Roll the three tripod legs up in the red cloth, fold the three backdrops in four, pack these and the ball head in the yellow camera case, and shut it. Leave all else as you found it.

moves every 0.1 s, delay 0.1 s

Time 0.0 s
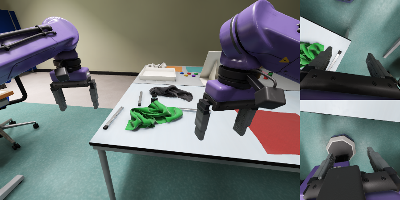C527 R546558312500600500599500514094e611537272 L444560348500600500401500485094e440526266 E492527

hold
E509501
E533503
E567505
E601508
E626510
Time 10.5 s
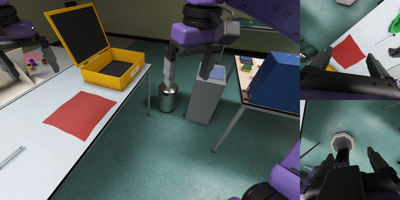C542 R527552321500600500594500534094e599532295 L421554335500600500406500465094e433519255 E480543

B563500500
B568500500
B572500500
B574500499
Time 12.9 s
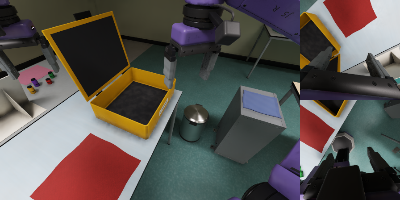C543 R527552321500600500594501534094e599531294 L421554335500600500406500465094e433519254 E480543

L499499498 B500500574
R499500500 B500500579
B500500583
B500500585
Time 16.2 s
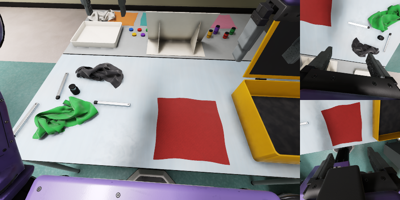C556 R564547306500600500600500492094e618527252 L473549363500600500400500508094e451515284 E504557

hold
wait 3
R502501500500499500500 L499503499500502500500
R504503501500497500497 L499507498500504500497
R507508502500493500500 L497515497500508500500
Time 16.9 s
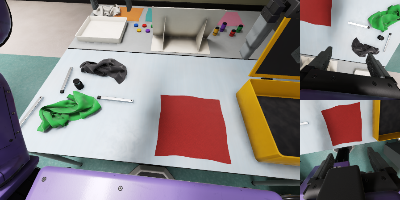C557 R565547305500600500600500490094e618527250 L475549364500600500401500510094e451514285 E506557

R511512503500490500497 L496522496500511500500
R515516504500486500500 L494530495500515500500
R518517505500484500497 L492535494500518500495
R519519505500483500500 L492538493500519500500
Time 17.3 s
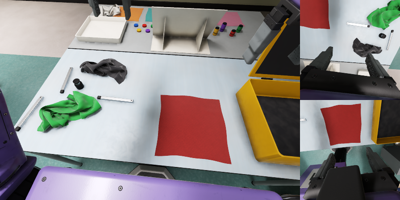C557 R568550305500600500600500500088e621530250 L474556362500600500402500521091e449513283 E506557

R519519505500483500496 L491539492500520500497
R519520506500482500500 L492539492500520500500
R519520506500482499497 L492539492500520500497
R519520506500482499500 L492539493500520500500
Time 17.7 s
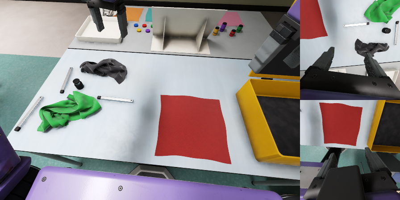C557 R575556307499600500598501519081e626537250 L471568360500600500409500542083e445511281 E506557

R520519506500483500497 L492539493500520500497
R520519505500483500500 L491539493500520500500
R520519505500482500497 L492539493500520500500
R519520505500482499500 L492539492500520500500
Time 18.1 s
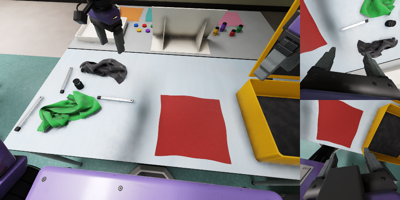C557 R581563309499600500592501539075e629543250 L469581358500600500421500561077e440511281 E506557

R519520505500482500497 L492539492500520500495
R519520506500483500500 L492539492500520500500
R520520506500483500497 L492539493500520500497
R520520506500482500500 L492540493500520500500
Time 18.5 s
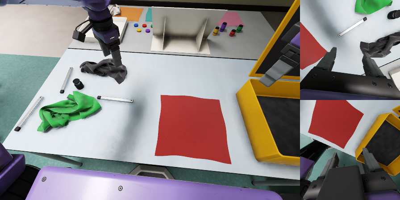C557 R587569311499600500583500556069e632549249 L466594355500600500437500578072e435512282 E506557

R520520505500482499497 L492539493500520500497
R519519505500482499500 L491540492500520500500
R519519505500483499496 L491539492501520500497
R519519505500483500500 L492539493501520500500
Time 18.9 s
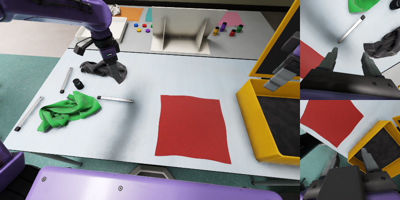C557 R593575313500600500571500570063e634555248 L464605354500600500454500589066e431515285 E506557

R520520505500483500497 L492539493500520500500e485514512
R520520506500482500500 L492539493500520500500
R520520506500482500497 L492539492500520500495
R519520506500482500500 L492539492500520500500
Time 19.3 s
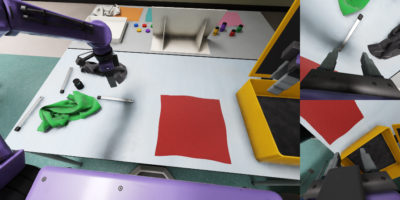C557 R600582314500600500554500584056e635560246 L461620351500600500478500597063e426519289 E506557

R519519505500483500500 L492539492500520500500
R518518505500484500500 L492536493500518500500
R516516504500486500497 L493532494500516500497
R512512503500489500500 L495524496500512500500
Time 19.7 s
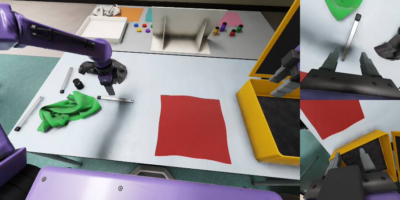C557 R607588316499600500536501593053e636563244 L458632349500600500500500600058e423525294 E506557

R508508502501492499500 L497517497501509500500
R504504501 L498509498
hold
hold
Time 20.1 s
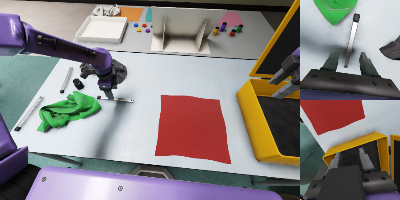C557 R610592317500600500527500596050e637565243 L457639347500600500511500599055e422528296 E506557

hold
hold
L500505500500500500497
R500500500 L500512500
L500521500500500500496
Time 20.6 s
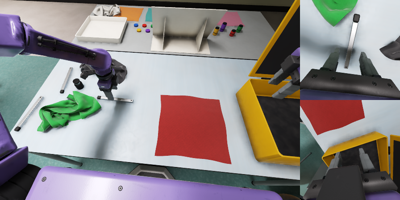C557 R610592317500600500526500597050e637565243 L457640347500600500512500599052e422528296 E506557

L500527501500500500493
L500527501
L500523500
L500514500
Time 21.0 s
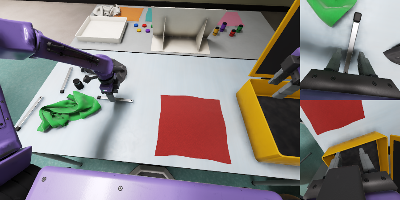C557 R610592317500600500526500597050e637565243 L457647347500600500512500599045e424532300 E506557

hold
hold
L500500500
hold
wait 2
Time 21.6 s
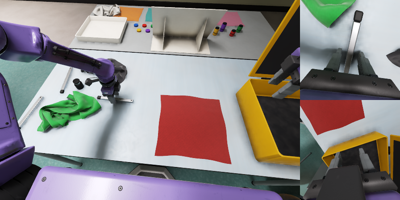C557 R610592317500600500526500597050e637565243 L457651347500600500512500599045e425533301 E506557

L500501500
L500503500
L500504500
L500504500
L500504500
L500504500
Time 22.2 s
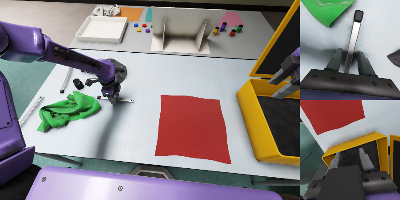C557 R610592317500600500526500597050e637565243 L457652348500600500512500599045e425534302 E506557

L500504500
L500504500
L500503500
L500503500
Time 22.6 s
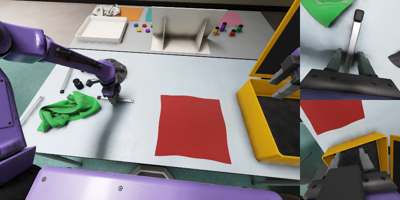C557 R610592317500600500526500597050e637565243 L457653348500600500512500599045e426535302 E506557

L500503500
L500504499
L500504499
L500504499
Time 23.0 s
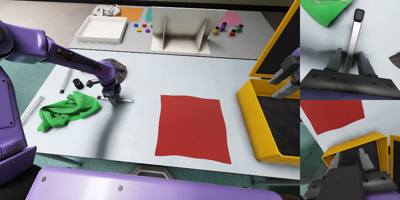C557 R610592317500600500526500597050e637565243 L457654348500600500512500599045e426535303 E506557

L500505500
L500500500
hold
hold
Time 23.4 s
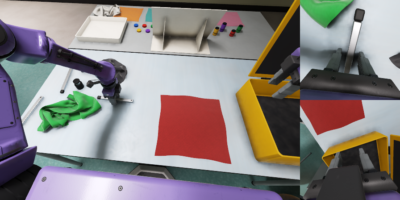C557 R610592317500600501526499597050e637565243 L457655348500600500512500599045e426536303 E506557

hold
hold
hold
L499498499500500500485
L499496499
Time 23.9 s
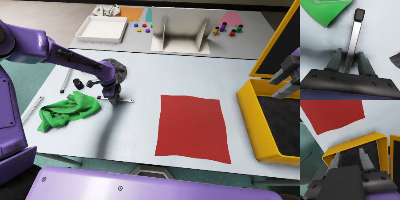C557 R610592317500600500526500597050e637565243 L457654348500600500512500599045e426535303 E506557

hold
hold
hold
hold
